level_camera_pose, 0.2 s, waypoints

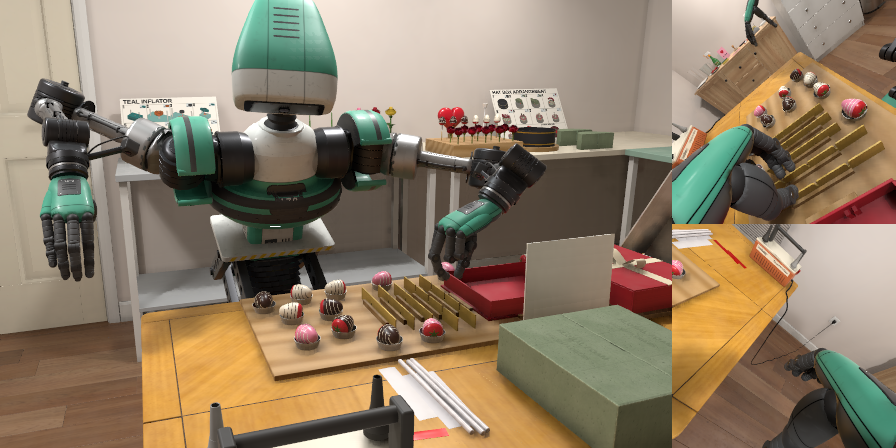R -409 301 931, 0 100 0, 34 0 -94, 96, tips 15 -12 123, 21 106 124, 4 106 125, -13 107 122, -28 104 102. L 201 354 1013, -9 99 -4, 94 10 31, 14, tips 15 -32 124, 24 -61 126, 6 -61 125, -10 -40 66, -21 -39 60. Base. Camera 435, 0 25 97, 100 1 0
R398575483500600500534500406096t500500500i500500500m500500500r500500500l500500500 L550589503491599496594510531014t500500500i500500500m500500500r500500500l500500500 B500500500

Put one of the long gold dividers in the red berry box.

L550590503491600496595509530014t501500499m500500501r500500501
